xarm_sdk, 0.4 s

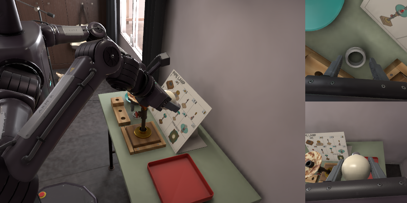R 484 -302 475, 74 20 -65, 18 -98 -10, 56. L 555 219 36, 0 0 -100, 58 -81 0, 64. Base. Camera 225 -786 846, 32 76 -57, 94 -34 7
right.set_servo_cartesian([484.4, -302.0, 475.0, -170.8, -49.1, 3.2])
right.set_gripper_position(436)
left.set_servo_cartesian([555.4, 219.1, 35.7, 179.9, 0.0, 35.5])
left.set_gripper_position(493)
base.move(0.0, 0.0, 0.0)

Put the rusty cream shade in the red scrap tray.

right.set_servo_cartesian([483.6, -302.0, 475.4, -170.8, -49.2, 3.2])
right.set_gripper_position(391)
left.set_servo_cartesian([539.9, 211.3, 116.4, 170.8, 1.0, 34.2])
left.set_gripper_position(230)
